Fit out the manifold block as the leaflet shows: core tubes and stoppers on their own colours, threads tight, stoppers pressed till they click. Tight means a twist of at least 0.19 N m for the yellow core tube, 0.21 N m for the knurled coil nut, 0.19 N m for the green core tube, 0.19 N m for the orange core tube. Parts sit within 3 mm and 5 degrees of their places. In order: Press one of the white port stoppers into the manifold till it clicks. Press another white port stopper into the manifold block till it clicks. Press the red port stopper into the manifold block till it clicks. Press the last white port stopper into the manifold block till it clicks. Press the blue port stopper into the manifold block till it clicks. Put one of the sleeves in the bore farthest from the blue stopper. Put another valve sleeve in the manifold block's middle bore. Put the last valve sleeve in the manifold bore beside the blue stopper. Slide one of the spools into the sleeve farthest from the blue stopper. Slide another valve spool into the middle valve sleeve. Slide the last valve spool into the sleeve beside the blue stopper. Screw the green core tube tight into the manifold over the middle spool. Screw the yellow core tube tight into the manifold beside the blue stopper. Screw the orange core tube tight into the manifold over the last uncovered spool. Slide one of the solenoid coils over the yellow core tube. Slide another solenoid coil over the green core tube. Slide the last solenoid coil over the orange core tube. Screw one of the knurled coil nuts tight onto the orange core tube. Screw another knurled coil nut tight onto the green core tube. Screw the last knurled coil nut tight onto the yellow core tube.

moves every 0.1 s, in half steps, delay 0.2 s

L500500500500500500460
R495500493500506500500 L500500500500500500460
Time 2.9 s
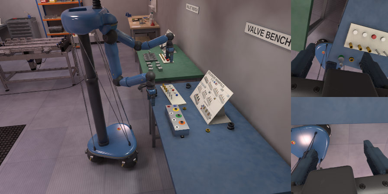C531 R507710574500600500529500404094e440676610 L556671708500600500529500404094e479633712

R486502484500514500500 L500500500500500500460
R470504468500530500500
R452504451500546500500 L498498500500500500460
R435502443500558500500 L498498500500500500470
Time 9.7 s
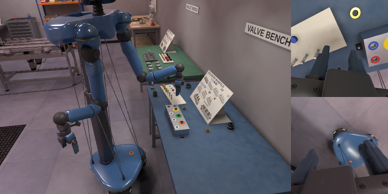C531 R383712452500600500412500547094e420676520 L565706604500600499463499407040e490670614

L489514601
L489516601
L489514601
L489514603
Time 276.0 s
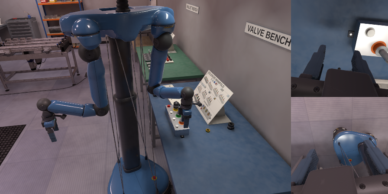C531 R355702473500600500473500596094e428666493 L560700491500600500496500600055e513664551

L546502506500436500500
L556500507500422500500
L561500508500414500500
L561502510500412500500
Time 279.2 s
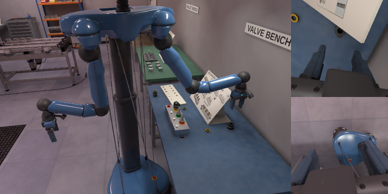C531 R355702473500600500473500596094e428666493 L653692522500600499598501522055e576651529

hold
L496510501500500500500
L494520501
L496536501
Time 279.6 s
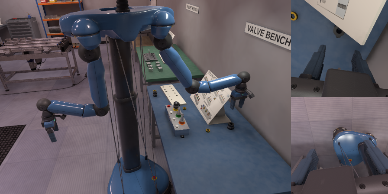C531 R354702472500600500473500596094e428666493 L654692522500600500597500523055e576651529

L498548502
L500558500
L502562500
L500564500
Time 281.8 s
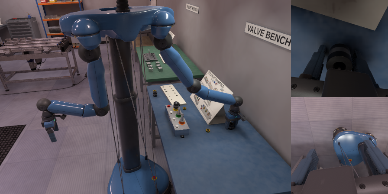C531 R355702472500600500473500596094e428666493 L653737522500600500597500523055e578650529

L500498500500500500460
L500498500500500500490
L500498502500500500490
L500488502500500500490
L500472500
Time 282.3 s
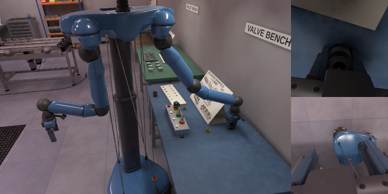C531 R355702472500600500473500596094e428666493 L653737522500600500597500523042e578650529

L500460500
L500450500
L500460500
L500480500
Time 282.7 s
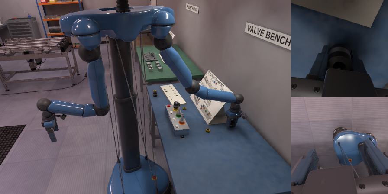C531 R355702472500600500473500596094e428666493 L653730523500600500597500523042e576651529

hold
hold
hold
hold
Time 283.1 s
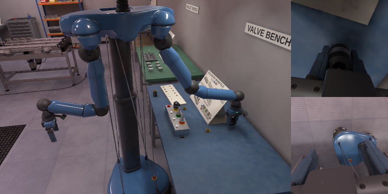C531 R355702472500600500473500596094e428666493 L653726523500600500597500523042e575652530

L493496495500512500500
L483492488500526500500
L473490476500546500500
L464488467500564500500
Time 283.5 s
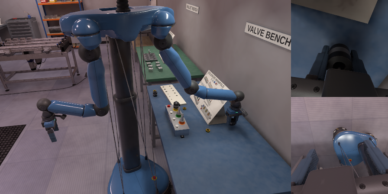C531 R355702473500600500473500596094e428666493 L652726522500600500599500517042e574653529

L457486460500578500500
L451486457500584500500
L449486457500588500500
L449484457500590502500
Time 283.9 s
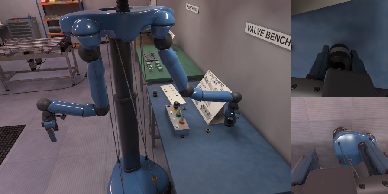C531 R355702472500600500473500596094e428666493 L644724514500600500594500466042e566657528

L449484457500590502500
L451484455500590500500
L451484455500590500500
L449482457500588502500
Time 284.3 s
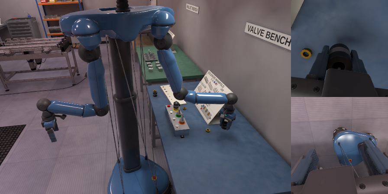C531 R355702472500600500473500596094e428666493 L632720505500600500551500414042e556661526

L449482457500588502500
L451482457500590500500
L451482457500590500500
L451482455500588502500
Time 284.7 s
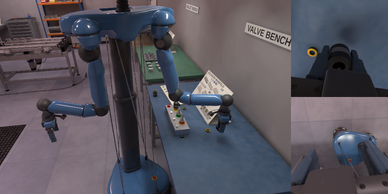C531 R355702472500600500473500596094e428666493 L621717495500600500485500401042e548663525

L449482457500588502500
L451482457500590500500
L451482457500590500500
L451482455500588502500
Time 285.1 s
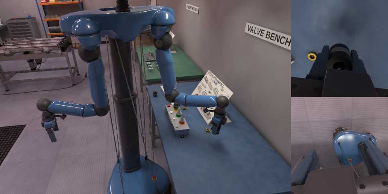C531 R355702472500600500473500596094e428666493 L610713485500600500425500434042e542664525

L449482455500590502500
L449482457500590500500
L451482457500590500500
L451482457500588502500
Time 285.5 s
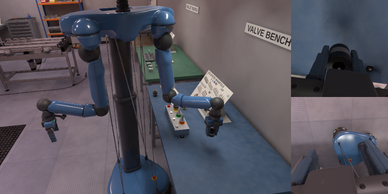C531 R355702472500600500473500596094e428666493 L599709475500600501400500497042e538665524

L451482455500588502500
L449484455500590500500
L451484455498590500500
L451484457498588502500
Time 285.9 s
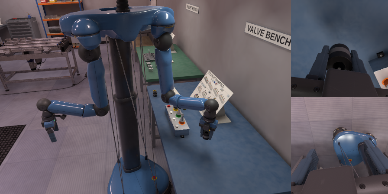C531 R355702472500600500473500596094e428666493 L588706466500600501421500561042e536665523

L451484457500588502500
L451484457500588500500
L455486460500582500500
L460488465500572500500
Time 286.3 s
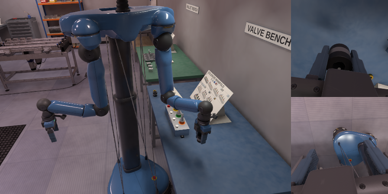C531 R355702472500600500473500596094e428666493 L577702456500600500477500597042e535665521

L471490474500552502500
L482492486500532502500
L491494495500516500500
hold
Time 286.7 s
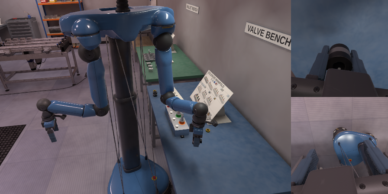C531 R355702472500600500473500596094e428666493 L569700449500600500525500597042e535664518

L500498500
hold
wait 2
B499499503
B496497510
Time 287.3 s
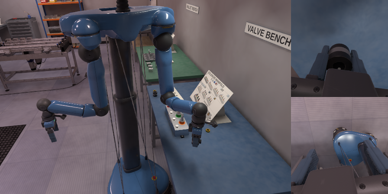C531 R355702472500600500473500596094e428666493 L569700449500600500529500596042e535664517

B492495521
B489492533
B486488543
B482485552
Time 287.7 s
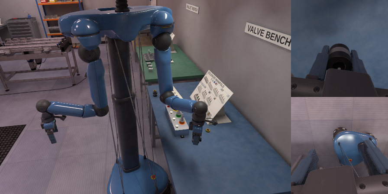C531 R355702468500600500469500595094e428666493 L570700454500600500524499597042e533664520

B479483560
B478481567
B477480572
B476479575
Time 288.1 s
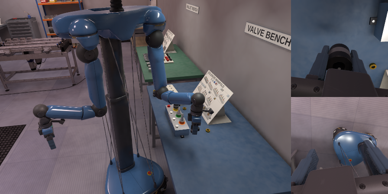C531 R358702455500600500453500588094e426666491 L572700478500600500508500600042e525664535

B475478577
B475478576
B476479573
B477480571
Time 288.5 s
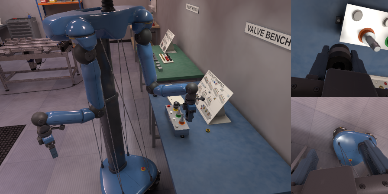C531 R365702437500600500434500575094e423666488 L569700509500600500484500599042e510664554

B479482565
B481484558
B484487549
B487489540
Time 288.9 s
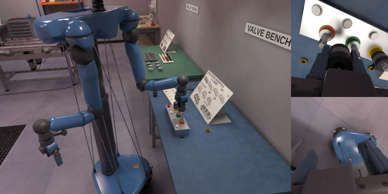C531 R375702423500600500420500560094e421666485 L559700536500600500464500593042e492664567

B490492530
B493495518
B497499507
hold
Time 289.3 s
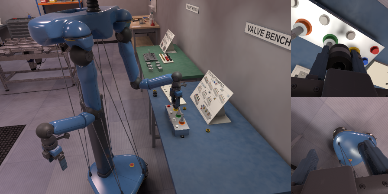C531 R382702416500600500414500550094e421666482 L552700549500600500454500589042e480664574

hold
hold
hold
hold
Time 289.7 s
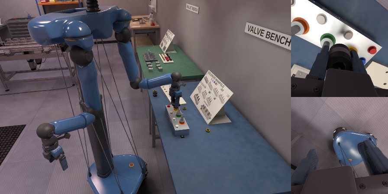C531 R383702416500600500413500550094e421666482 L552700550500600500453500588042e479664574

hold
hold
hold
hold
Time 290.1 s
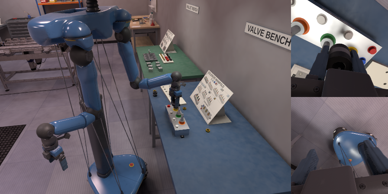C531 R382702416500600500413500550094e421666483 L552700549500600500453500588042e479664574

L515496490500522500500
L531494478500546500500
L536498472500554500500
L534506474500550500500
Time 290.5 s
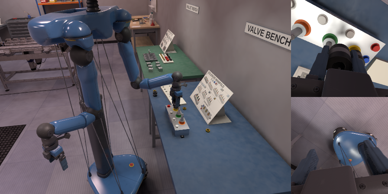C531 R382702416500600500413500550094e420666483 L554700548500600500464500593042e481664574

L520506484500530500500
hold
hold
L498496502
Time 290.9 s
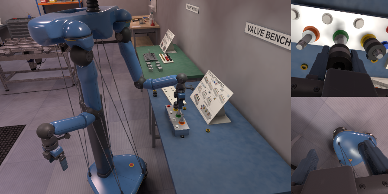C531 R383702416500600500413500550094e421666483 L560701544500600501493499600042e487662571

hold
hold
L502500502
L501502506
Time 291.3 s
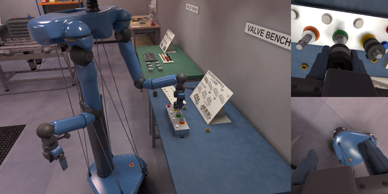C531 R382702416500600500413500550094e420666483 L559701544500600500492500600042e487662571

L501508504
L500516502
L498524502
L498530500
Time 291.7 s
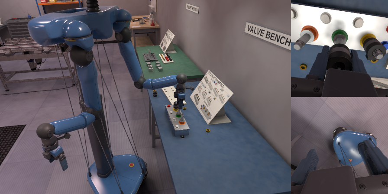C531 R382702416500600500413500550094e421666483 L560702544500600500492500600042e487662571

L500534500
L500536500
L500532500
L500528500
